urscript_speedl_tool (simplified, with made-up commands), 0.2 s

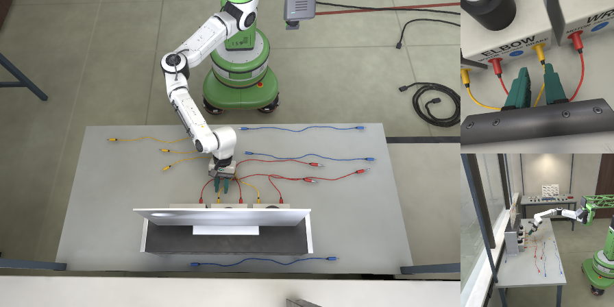R -79 1093 315, -8 82 -57, -99 0 14, 24. Base. Camera 1181, -4 92 39, 100 4 0

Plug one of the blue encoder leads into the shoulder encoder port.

speedl(in_tool([-0.105, -0.083, -0.090, -0.59, 0.00, 0.86]), a=5)
rq_move(189)
set_base([0.000, 0.000, 0.00])
